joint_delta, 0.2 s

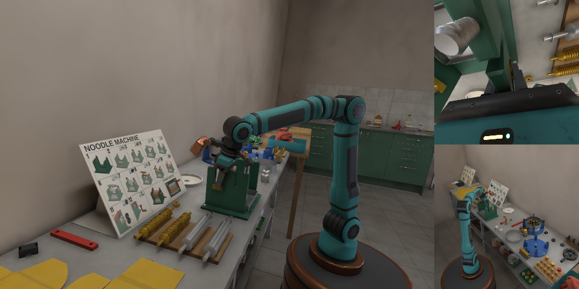R joints -42 7 98 -9 67 49, 600 440 106, 21 -1 -98, 7 100 0, 25. Base. Camera 363 1311 455, 28 -94 -21, -95 -30 8

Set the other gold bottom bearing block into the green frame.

R500500499500501500515 B500500500
